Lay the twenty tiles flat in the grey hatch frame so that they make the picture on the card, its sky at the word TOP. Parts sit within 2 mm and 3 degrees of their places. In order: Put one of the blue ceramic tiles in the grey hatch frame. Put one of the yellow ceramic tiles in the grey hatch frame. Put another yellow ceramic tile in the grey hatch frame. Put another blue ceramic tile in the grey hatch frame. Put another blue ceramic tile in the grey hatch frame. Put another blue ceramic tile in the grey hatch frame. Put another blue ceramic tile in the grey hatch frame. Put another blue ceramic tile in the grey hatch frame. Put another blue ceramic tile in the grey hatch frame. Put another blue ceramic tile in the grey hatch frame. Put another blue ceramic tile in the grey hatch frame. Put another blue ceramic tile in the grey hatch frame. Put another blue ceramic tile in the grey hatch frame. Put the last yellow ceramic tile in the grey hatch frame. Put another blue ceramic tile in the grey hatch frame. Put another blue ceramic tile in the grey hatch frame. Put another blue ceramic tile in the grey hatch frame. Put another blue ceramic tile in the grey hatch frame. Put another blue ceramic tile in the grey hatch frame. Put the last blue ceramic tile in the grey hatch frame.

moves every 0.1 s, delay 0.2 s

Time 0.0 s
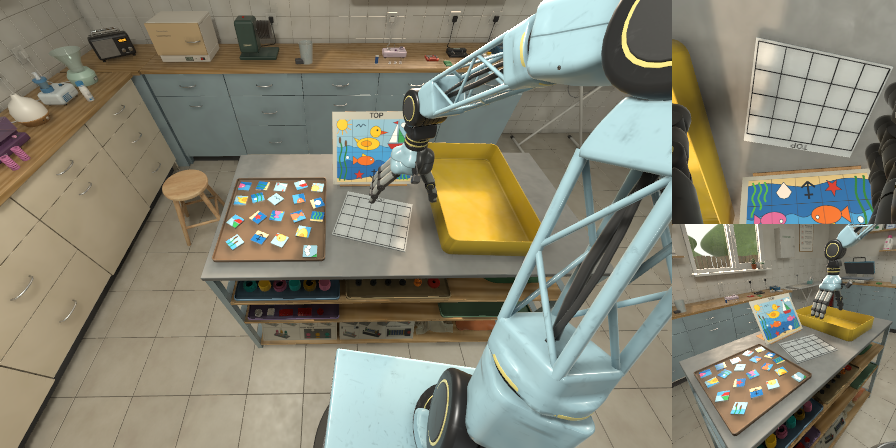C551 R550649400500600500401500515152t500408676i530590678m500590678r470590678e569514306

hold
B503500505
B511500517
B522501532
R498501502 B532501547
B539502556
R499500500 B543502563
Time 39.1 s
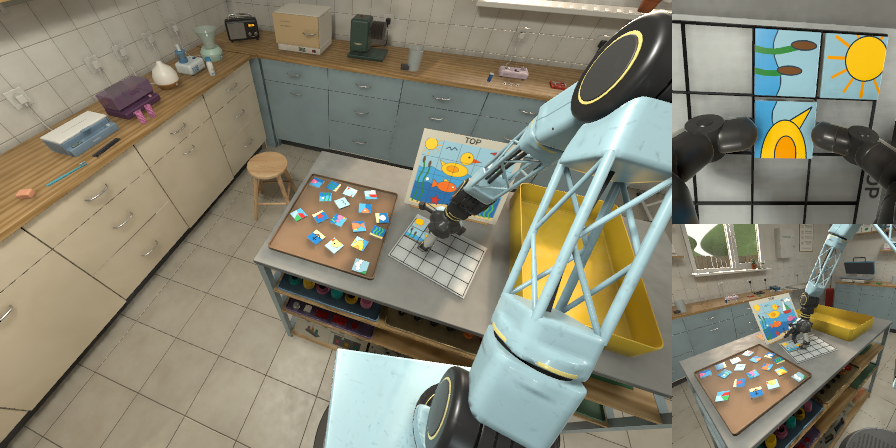C551 R583706398484597518560495580041t500467658i530617663m500532660r470616665e591536331

Rr500499501
R500500500t500498500m500501500
Rt500496500i500503498m500503500r500501499
Rt500496501i500506495m500503501r500505496
Ri500506495r500506495
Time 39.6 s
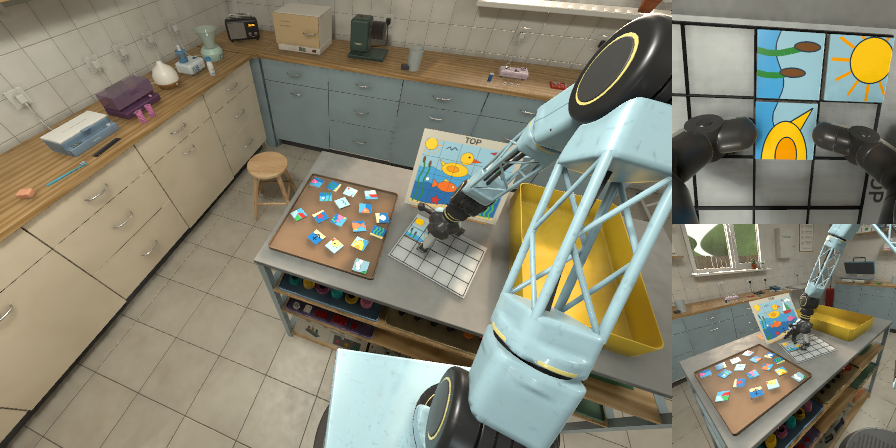C551 R583706398484597518560495580043t500467658i530616664m500533661r470617664e591537332

Ri500505495r500505496
R500499500i500504497r500505495
R499493500i500503497r500504496
R497487500
R489482503500501500500i500502498
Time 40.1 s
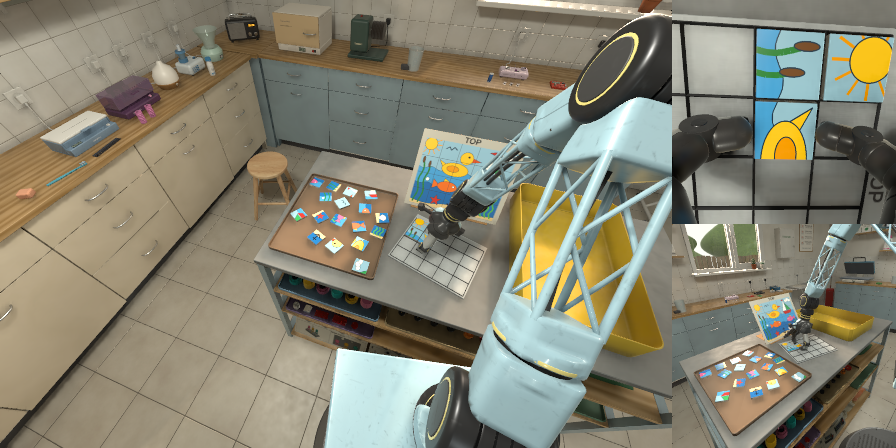C551 R583706398484597518560495580049t500463659i530621660m500535661r470621661e591537332

R478480506500503500500
R462484511500504500500
R449490515500505500500e466494506
R440495518500506500500e467499510
R435498519500507500500e466503512
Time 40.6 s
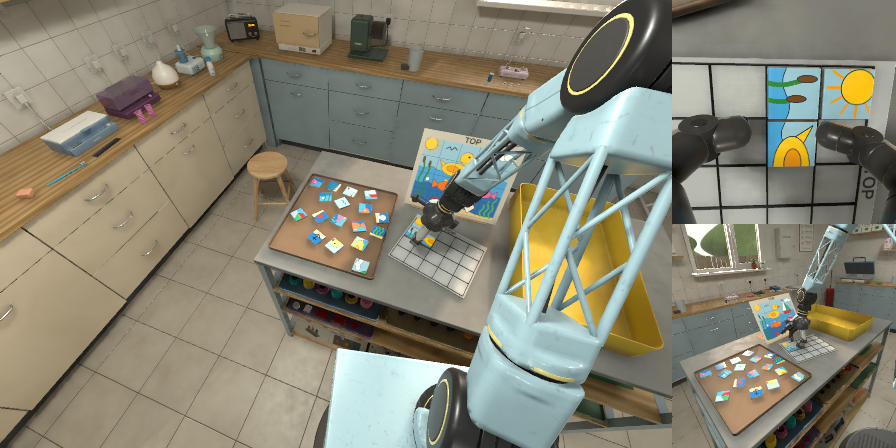C551 R574698401484597519563495577049t500463659i530624657m500535661r470620661e581531329

R433500519500507500500e463505513
R432500520500507500500e461506513
R433500520500508500500e461507513
R433500519500508501500e462509512
R435500518501507501500e464510511
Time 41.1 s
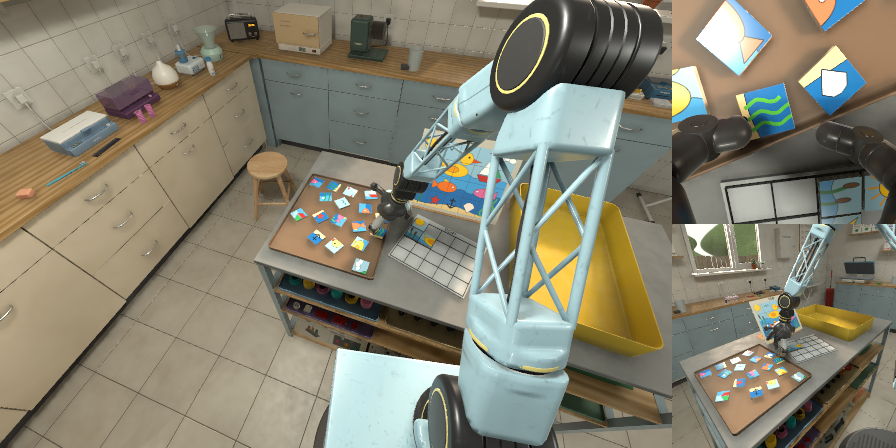C551 R539697411487597520573495569049t500463659i530624657m500535661r470620661e562532336

R438499518501507500500e465511510
R440500518500507500500
R440500518500507500500
R446503515501506500500
R457506512501504500500
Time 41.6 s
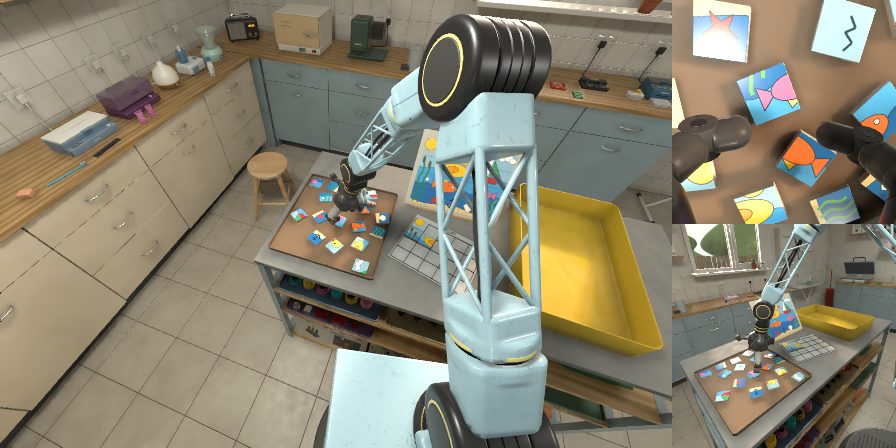C551 R505697422489597521581496558049t500463659i530624657m500535661r470620661e541538342

R473510508501503501500
R486512505
R495510501
hold
R500500500
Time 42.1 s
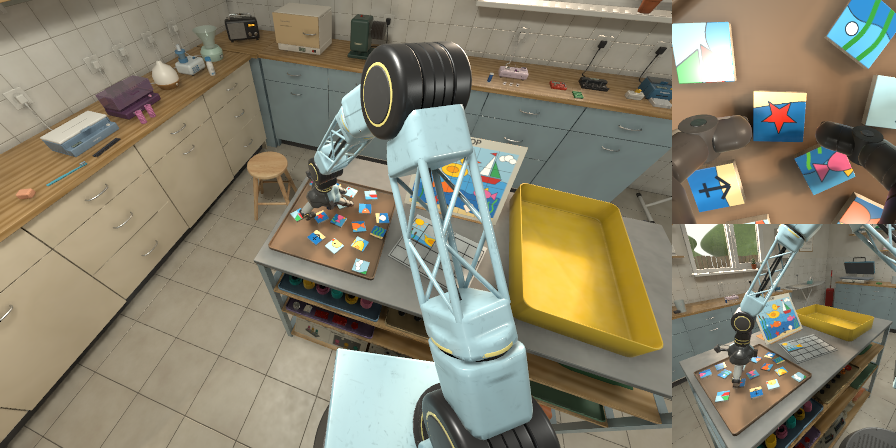C551 R485701428491597522586496552049t500463659i530624657m500535661r470620661e524546345

hold
hold
R499504500
R498509500
R498511500
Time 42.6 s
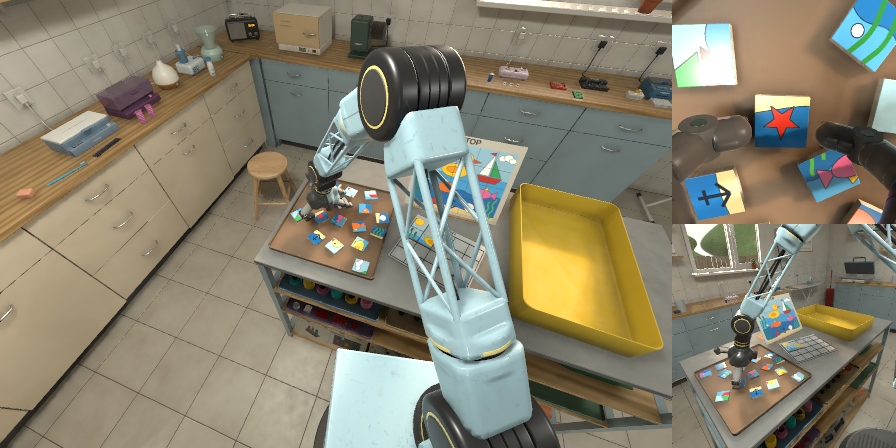C551 R485702428490597523586496552049t500463659i530624657m500535661r470620661e524546345

R500509500t500500499m500499499
R501505500t500504499m500496499
Rt500505499m500495499
hold
R500500500m500496499
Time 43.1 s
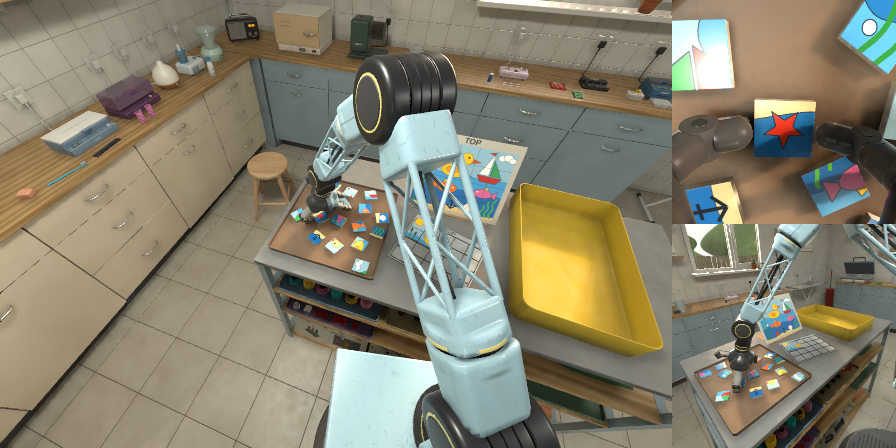C551 R484707428490597523585496552046t500464658i530624657m500533661r470620661e522549347

Rt500503500
Rt500503499i500498502r500503497
Ri500495504r500502499
Ri500494505r500501499
Ri500495504r500500499
R500497500i500496503r500498501
R500491500r500496503
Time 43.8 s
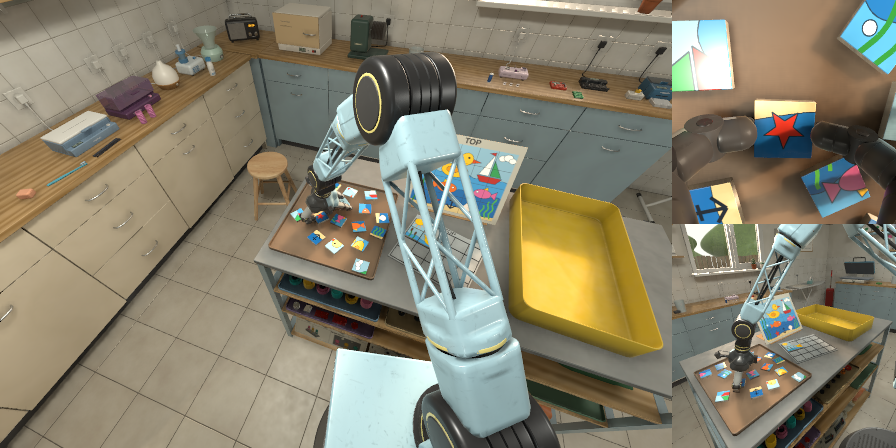C551 R484707428490597523585496552041t500467658i530620661m500531660r470621661e522549347

R504484497500498500500
R510479494500494499500
R520481488500487500500
R531486482500480500500e542483494
R539492478499476500500e545485494
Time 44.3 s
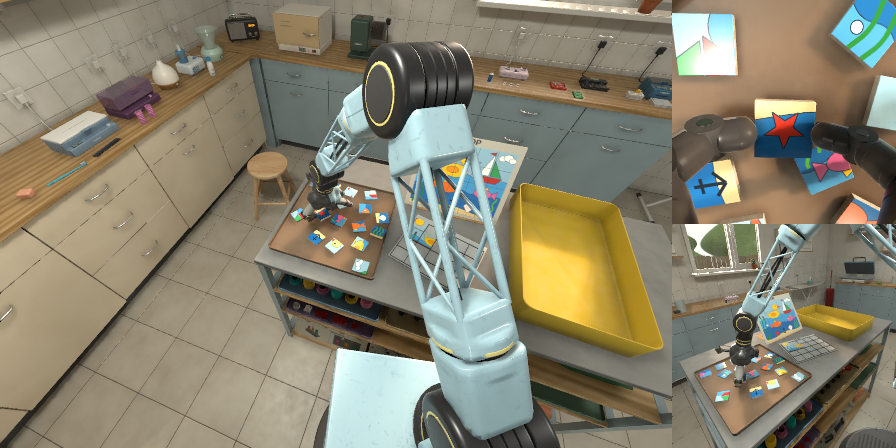C551 R487700426490597523582495557041t500467658i530617663m500531661r470617663e525545345

R540496476499474500500i500499501r500499501e546489496
R539499477499474500500e546492497
R540501477499475501500e544494497
R540501477499475501500e542496495
R539500477499474500500e539496494
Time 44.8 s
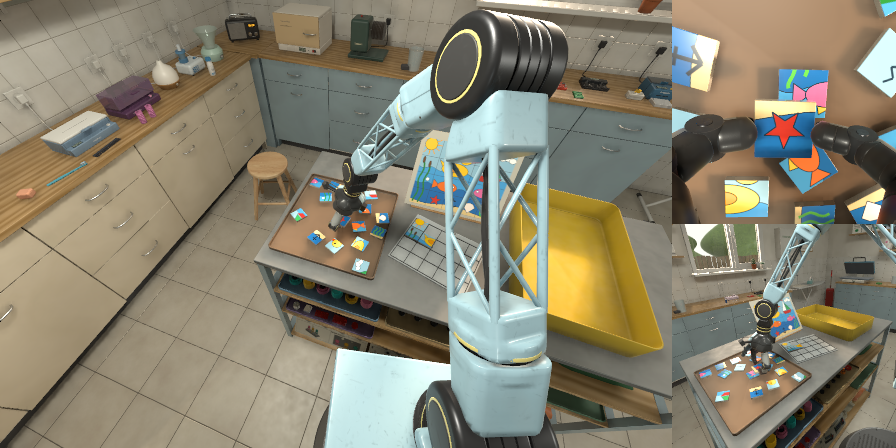C551 R506697414481597516548495587041t500467658i530616664m500531661r470616664e548537341

R540500477499474500500e535496493
R540500477499474500500e535497493
R540501476499474500500e539500492
R543500475499473500500e542501490
R545500473499471500500
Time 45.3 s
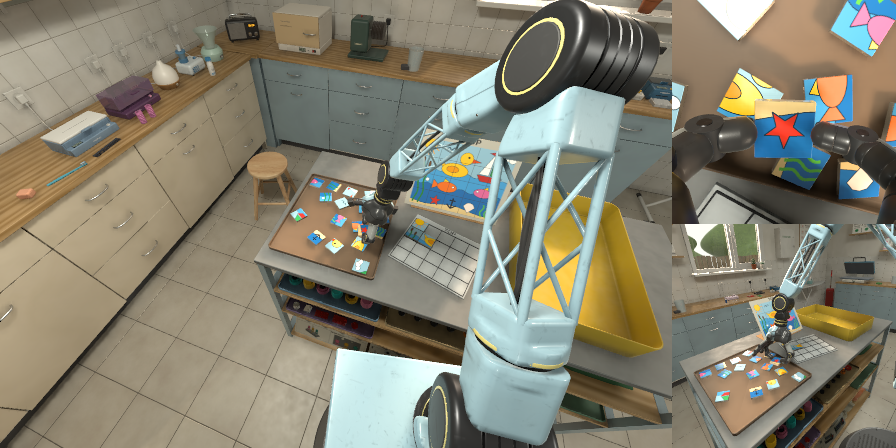C551 R527697401476597505501495600041t500467658i530616664m500531661r470615665e568535337

R548500472499468500500
R552500469499466500500
R552502469499466500500
R546504472499469500500
R536508478499476500500
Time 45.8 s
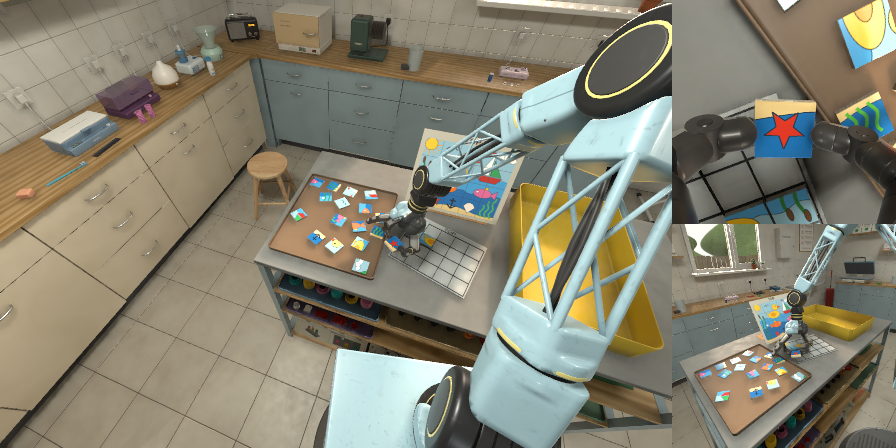C551 R553697385477597491445495584041t500467658i530616664m500531661r470615665e590535330

R526512485499484499500
R515513491499490499500
R506511497
R502507499
hold
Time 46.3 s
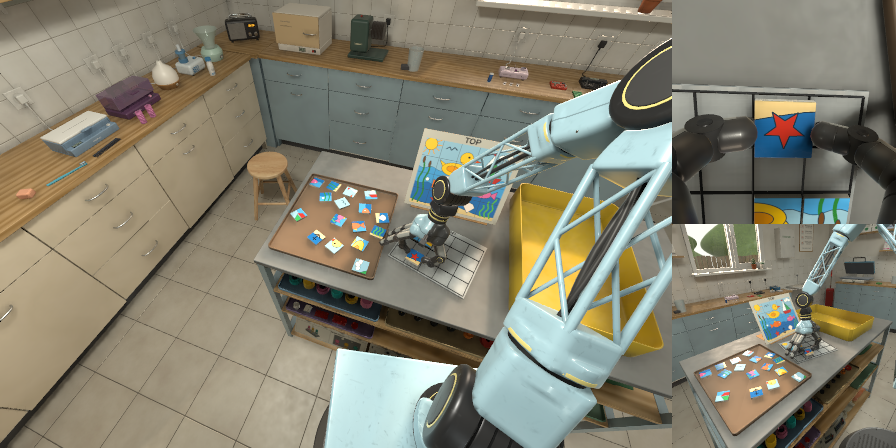C551 R568702376481597484420495560041t500467658i530616664m500531661r470615665e602538327

hold
hold
hold
R499504501501500500500
R499508501
R499508500
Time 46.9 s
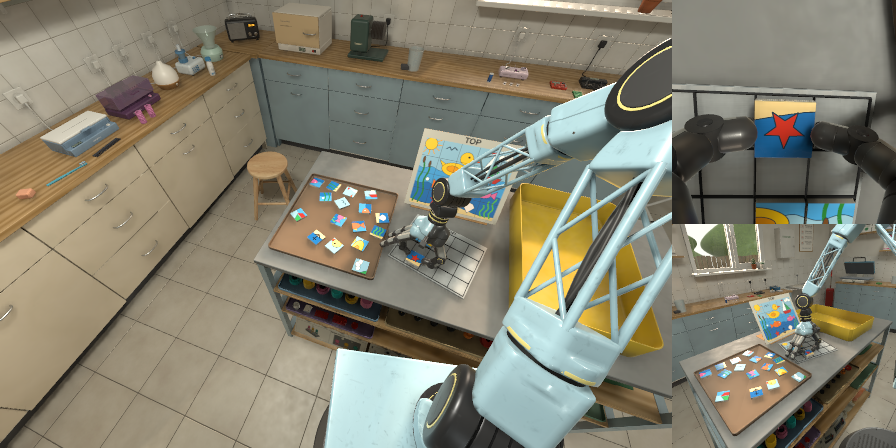C551 R568703376482597483420496560041t500467658i530616664m500531661r470615665e603539328

R500505499m500498499
R500502498t500501500m500499500
R500502499t500499500m500501500
hold
Rt500498500m500501500
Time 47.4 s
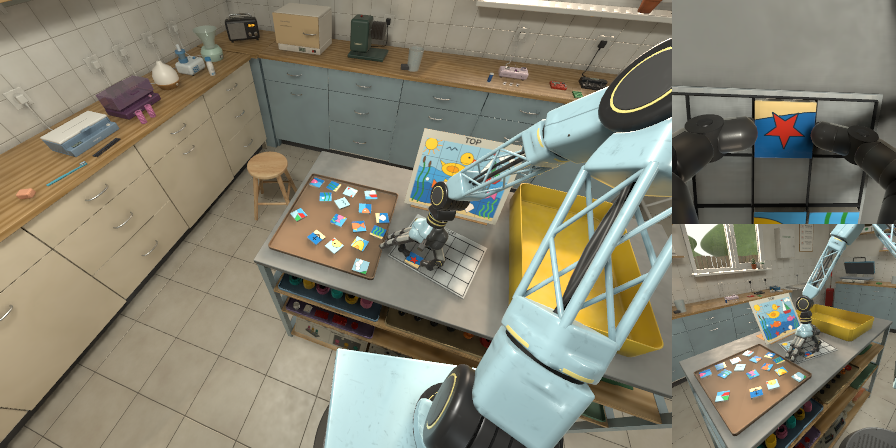C551 R568706376482597484420495560041t500467658i530616664m500532661r470616664e603541330

Rt500498500m500502500
Rt500496500m500504501
hold
hold
R500494500
R498487501500501499500t500499501
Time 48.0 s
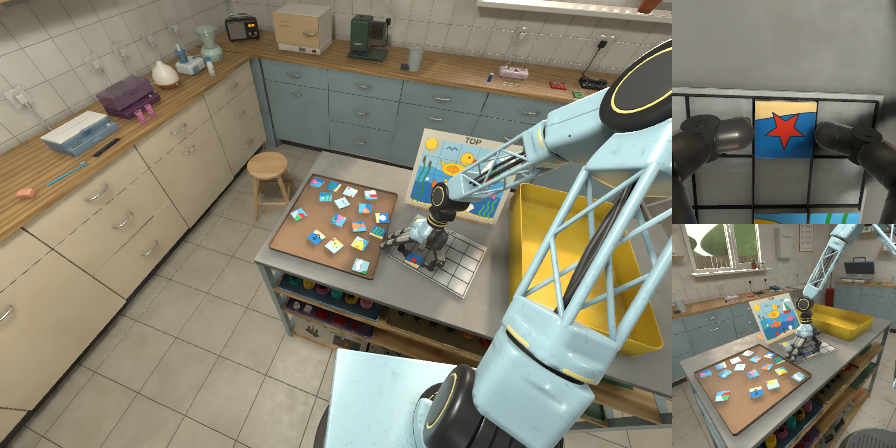C551 R568706375482597485420494560048t500464658i530616664m500535661r470616664e603541330

R490481506500503499500i500503498r500503498
R480480513499506500500i500506495m500499500r500506495
R468485523499511500500i500507495r500507494
R457491530498515499500i500505495
R448496535498517498500i500504497r500504497
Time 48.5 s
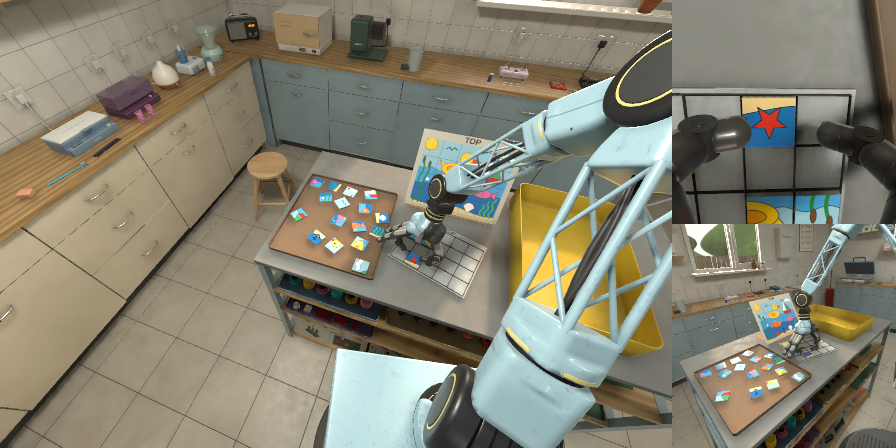C551 R563699378481597485424495564050t500463659i530618662m500536662r470619662e599537327

R444499537499518499500r500502498
R444500538499518499500
R444499539499518499500
R444500539499519500500
R444500538499519500500i500501499
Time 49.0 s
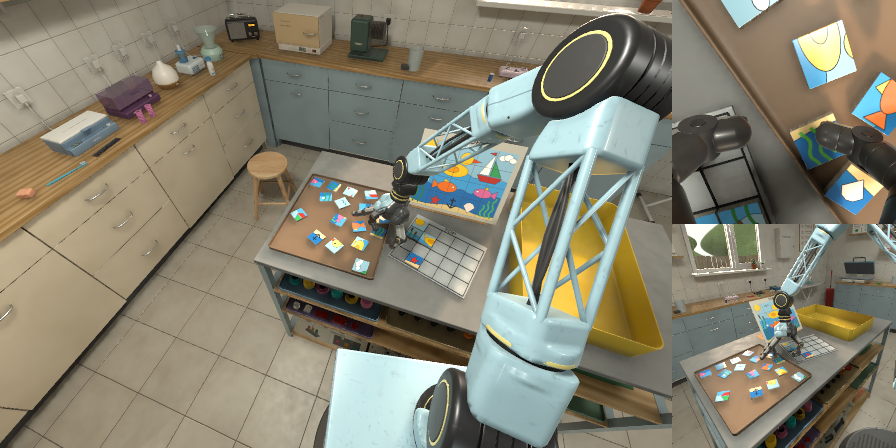C551 R537697397480597488447500585050t500462659i530625657m500535662r470624658e580540339

R445500538499519500500
R443500538499518500500
R443500538499518500500
R445500538499519500500
R445500538499519500500e461522515
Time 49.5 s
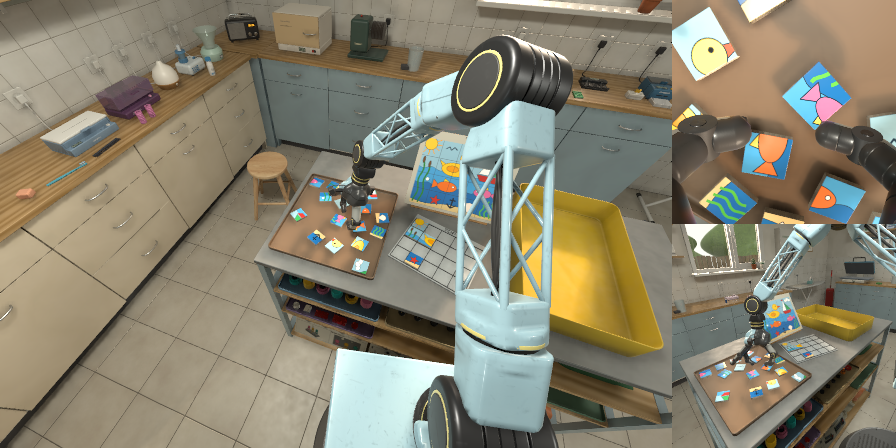C551 R506697419477597492480504598050t500462659i530623658m500535662r470624657e558548351

R445500539500518500500
R448501537500518500500
R451501534500517501500
R460501528500513501500
R471503521500510501500
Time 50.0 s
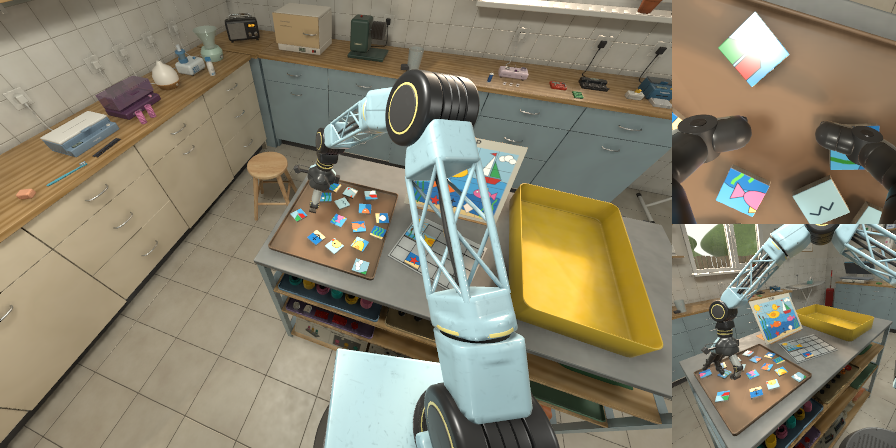C551 R476697439476597496515508599050t500462659i530623658m500535662r470624657e536561359

R482506513501507501500
R491508507
R498506503501501500500
hold
hold
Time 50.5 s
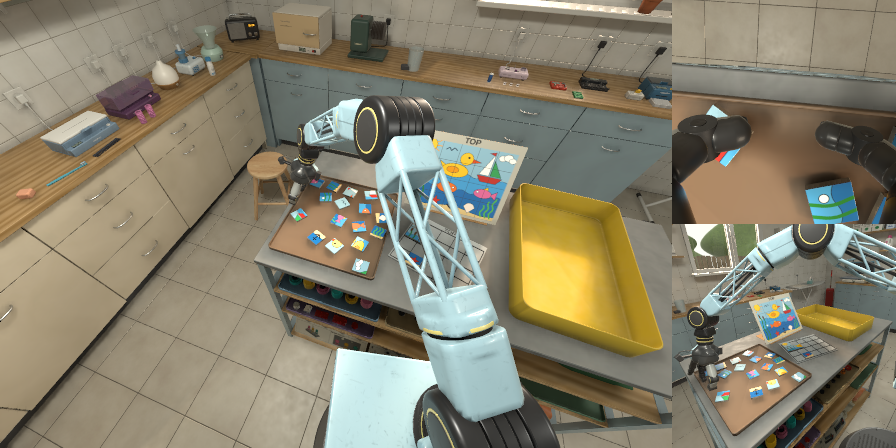C551 R462699449475597499531509595050t500462659i530623658m500535662r470624657e524571362

hold
hold
hold
R500506500
R500511500
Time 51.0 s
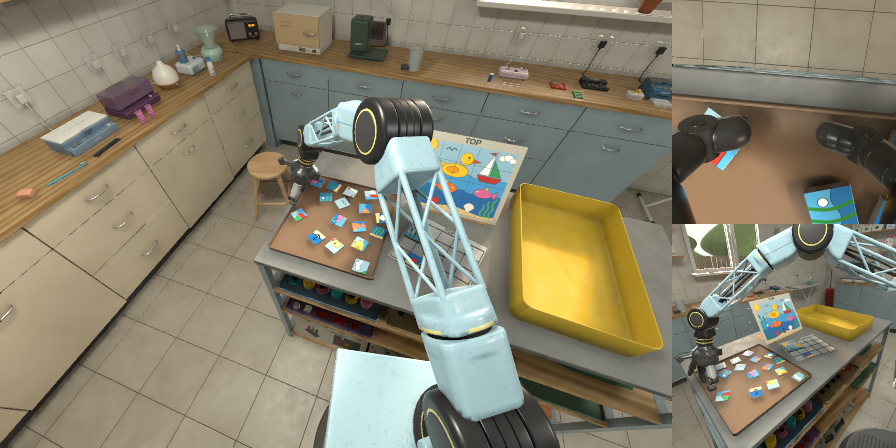C551 R462700450475597500531508595050t500462659i530623658m500535662r470624657e524572362

R500511500
R501506499
R501502497
R501501495
R502500491
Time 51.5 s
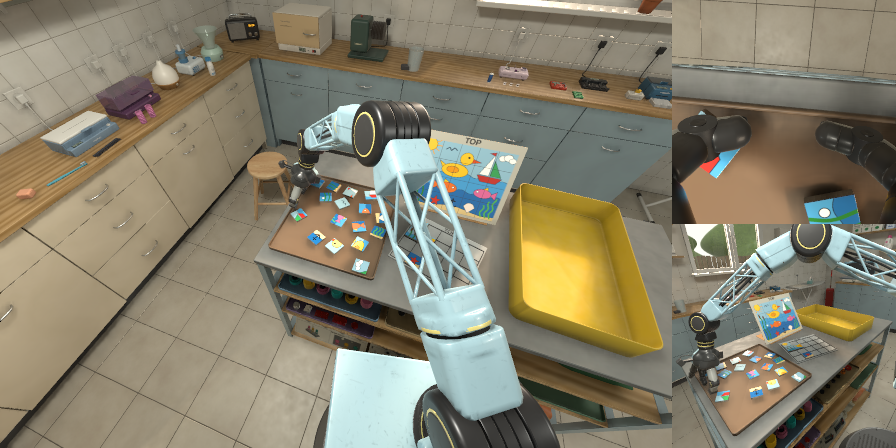C551 R462704450475597500531508595050t500462659i530623658m500535662r470625656e524574364

R503500489
R502500491r500498502
R501500494
R500496497
R501491500
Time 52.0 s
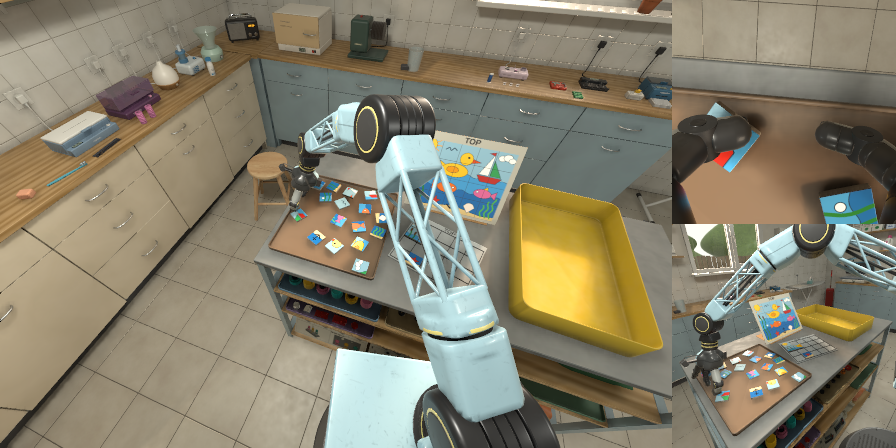C551 R463704446475597501531508595050t500462659i530623658m500535662r470626656e524570362

R504487506500501500500
R508485514501502500500
R515488525503504499500r500501500
R521493535504506498500
R525498541505507498500
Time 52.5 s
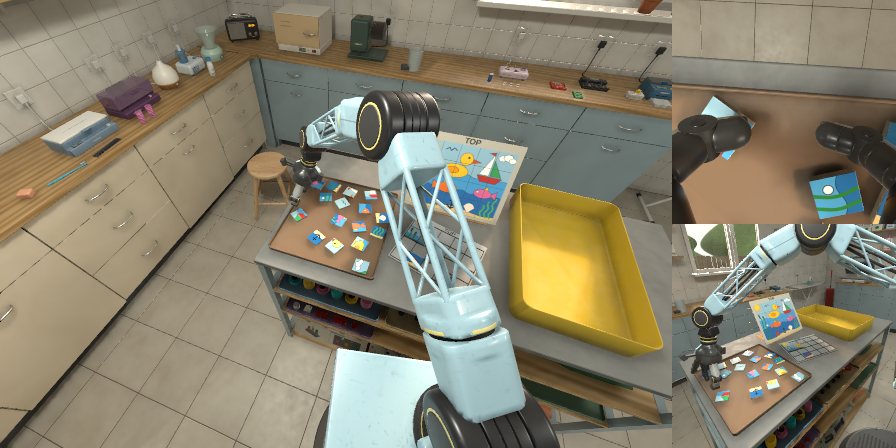C551 R465698449475597502533507594050t500462659i530623658m500535662r470624657e526568361

R526501542505507498500
R522504536505506498500
R516507528504505499500
R510510517503503499500
R506511509
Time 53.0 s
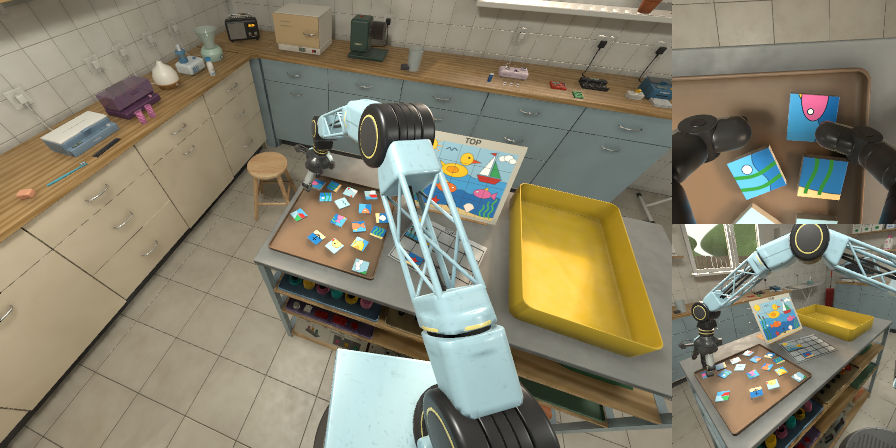C551 R477698469479597512544498590050t500462659i530623658m500535662r470624658e527575365

R502507503
hold
hold
hold
R500504503502501499500
